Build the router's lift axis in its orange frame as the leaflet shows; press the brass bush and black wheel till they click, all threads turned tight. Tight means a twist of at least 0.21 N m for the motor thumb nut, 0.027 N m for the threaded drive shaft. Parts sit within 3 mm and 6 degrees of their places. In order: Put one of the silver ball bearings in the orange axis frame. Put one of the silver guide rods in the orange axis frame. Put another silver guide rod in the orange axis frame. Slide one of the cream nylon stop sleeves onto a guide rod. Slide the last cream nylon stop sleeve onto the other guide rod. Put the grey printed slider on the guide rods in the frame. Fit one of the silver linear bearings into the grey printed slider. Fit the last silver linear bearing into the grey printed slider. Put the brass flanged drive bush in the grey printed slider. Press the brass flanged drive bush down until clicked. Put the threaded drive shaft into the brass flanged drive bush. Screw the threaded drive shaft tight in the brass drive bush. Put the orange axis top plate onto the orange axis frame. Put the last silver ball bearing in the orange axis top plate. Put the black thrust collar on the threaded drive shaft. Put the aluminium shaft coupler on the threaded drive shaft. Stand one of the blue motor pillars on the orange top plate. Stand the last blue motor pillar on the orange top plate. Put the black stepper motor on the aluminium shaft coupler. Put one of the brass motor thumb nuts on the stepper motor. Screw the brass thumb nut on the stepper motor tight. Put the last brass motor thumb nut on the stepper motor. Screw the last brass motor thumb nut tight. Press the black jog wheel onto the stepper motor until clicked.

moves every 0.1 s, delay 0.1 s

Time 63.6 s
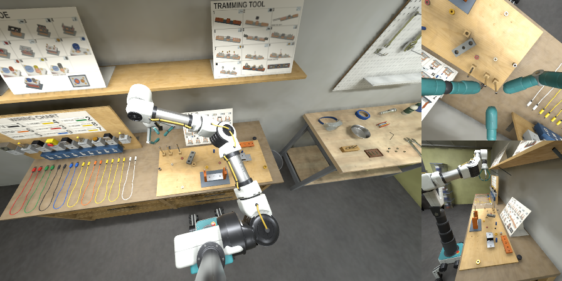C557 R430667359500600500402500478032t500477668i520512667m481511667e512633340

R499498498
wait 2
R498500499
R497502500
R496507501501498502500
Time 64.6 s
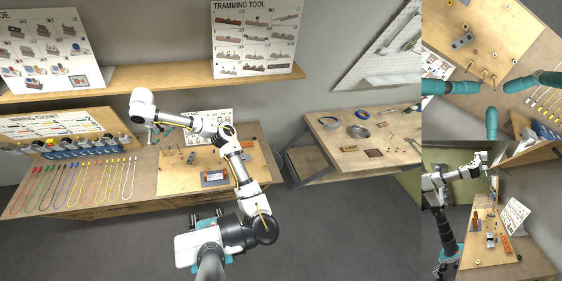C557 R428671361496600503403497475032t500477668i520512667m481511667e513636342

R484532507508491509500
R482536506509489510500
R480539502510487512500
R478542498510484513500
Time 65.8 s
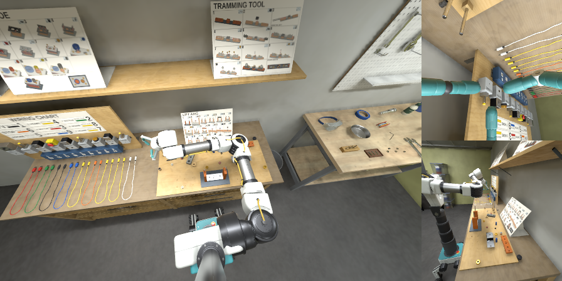C557 R403691361435570529434467432033t500477668i520512667m480511667e535668349

R497429465511492539500e545506500
R505427451508487539500e547504498
R511431451503485537500e546499496
R515441466495486532500e547491496
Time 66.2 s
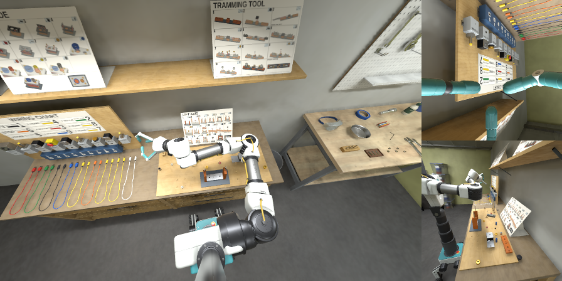C557 R400665350409531528460451423033t500477668i520512667m480511667e549668349

R518452482488486526500e546483495
R520462489486484520500e543479494
R521465484493480514500e538478493
R520464471507475509500e530478493
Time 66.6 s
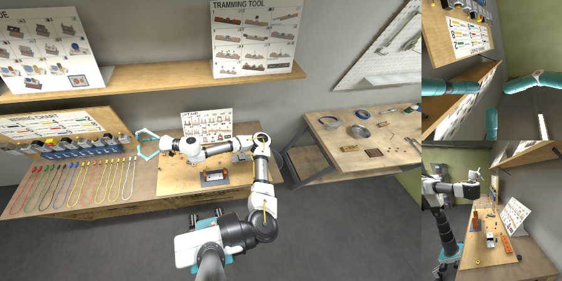C557 R406646342401505510489434426033t500477668i520512667m480511667e563663348

R519466458521472506500e522478495
R520474451530471503500e516477496
R523489451534471499500e511481496
R527505458536473494500e510481496
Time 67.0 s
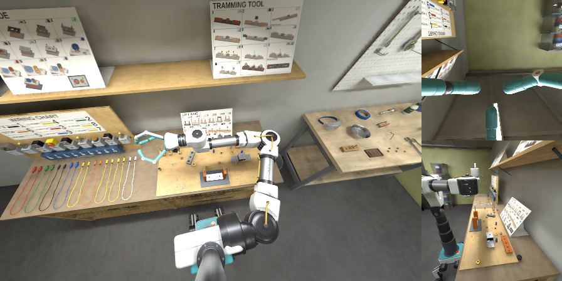C557 R413636326402499480518453414033t500477668i520512667m480511667e571655346

R531522467536475489500e511483496
R534533478535478485500e510481495
R538542490533480481500e509482495
R543549497531483477500e509482494
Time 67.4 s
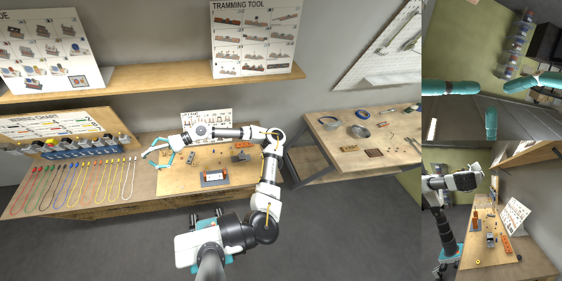C557 R424645314412523458540486409033t500477668i520512667m480511667e575649345

R549556499527485473500e510487495
R557562497524487470500e511489494
R562563498521490468500e511491494
R566561502519493467500e512494494
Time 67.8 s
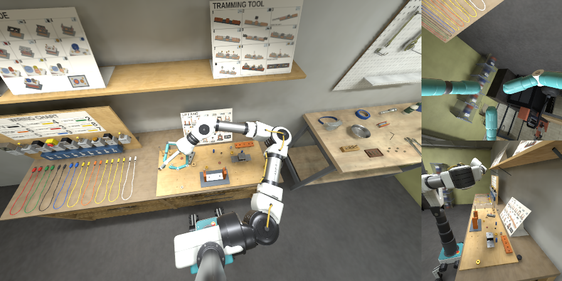C557 R443667314432560458553500415033t500477668i520512667m480511667e578644343

R566555508518496468500e510494494
R564547514517499469500e509496495
R561539518517501471500e509495495
R557531521516502473500e508496496
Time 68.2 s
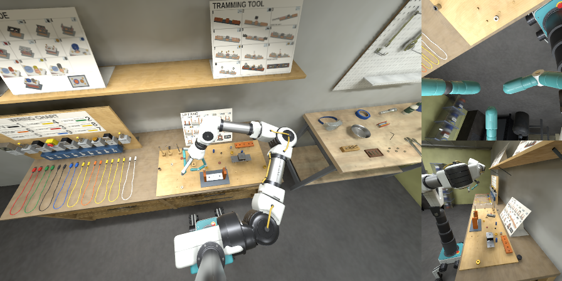C557 R467688318460587471556498417033t500477668i520512667m480511667e582642341

R552523521515503476500e508496496
R547517520513504479500e507497496
R541512518512505482500e507497496
R535509516511505484500e506498497
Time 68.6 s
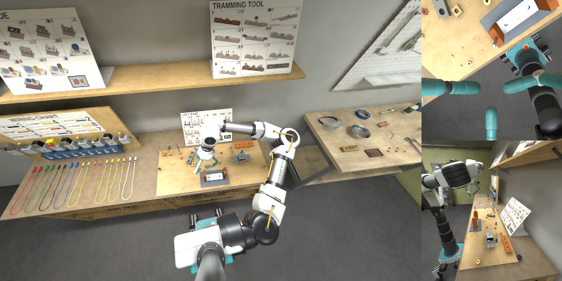C557 R486697327483598487552498414033t500477668i520512667m480511667e585641340

R529505514509504487500e505498497
R522503511507503490500e505498497
R516501508505503493500e503501498
R510500504504502495500e502502499
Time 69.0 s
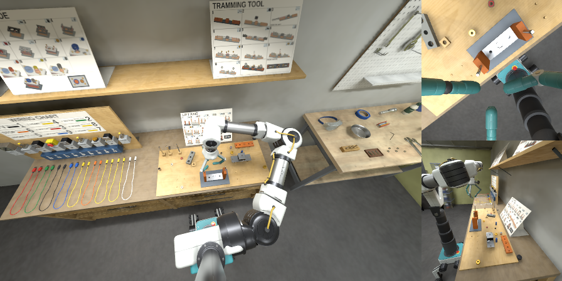C557 R497699333497600498547499412033t500477668i520512667m480511667e586640339

R504500501e503501499
hold
hold
R499500499
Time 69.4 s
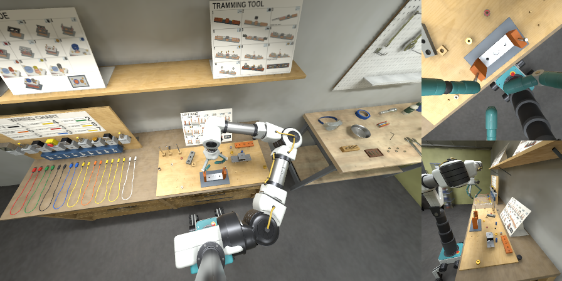C557 R499699334500600500546500411033t500477668i520512667m480511667e586640339

R502508504
R506518511
R512534521
R517546530
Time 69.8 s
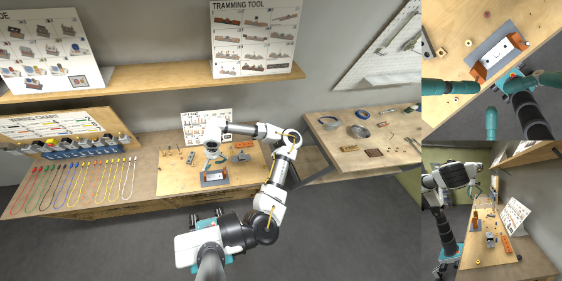C557 R501703337500600500546500411033t500477668i520512667m480511667e587642339

R520556536500500500500
R521561539
R522563540e519528490
R523563539
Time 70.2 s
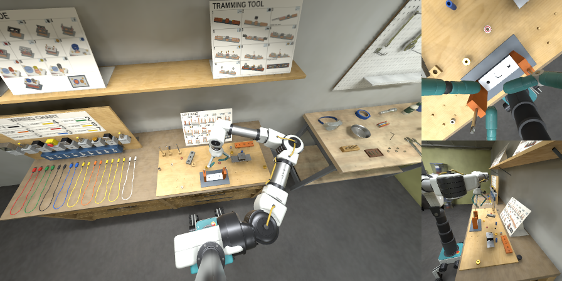C557 R507722349500600499546499411033t500477668i520512667m480511667e594652336

R522563538
R521562536
R517558529
R512552520
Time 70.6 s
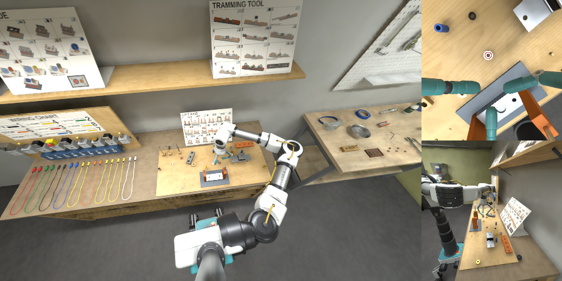C557 R514743362500600499546499411033t500477668i520512667m480511667e597660334

R506540510
R502528504501500500500
R500515501
hold
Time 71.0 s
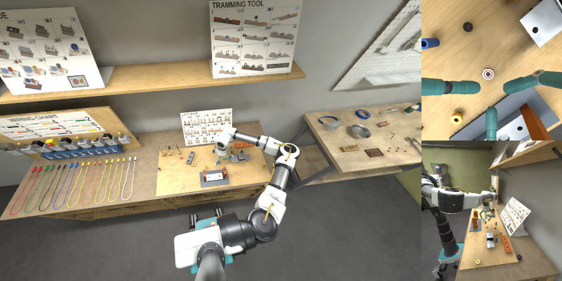C557 R517757366500600499546499411033t500477668i520512667m480511667e597667333

hold
R499499498
hold
hold
